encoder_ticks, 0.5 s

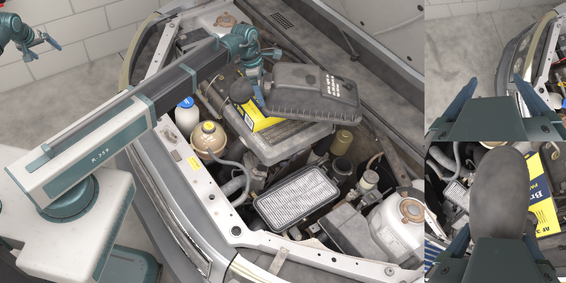R joints 30 129 118 -20 -81 -118, 609 -580 1130, -2 -37 -93, 100 0 -3, 71. L joints 6 4 34 0 -60 28, 607 223 1146, 50 5 -86, 49 -84 24, 80. Torso joints 863. Camera -268 -589 2014, 58 12 -80, 23 -97 2
2384,129,118,1819,1132,705,71,2112,4,34,2050,1369,2363,80,863

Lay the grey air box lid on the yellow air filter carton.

2336,124,114,1854,1185,523,62,2112,4,33,2051,1369,2362,80,863
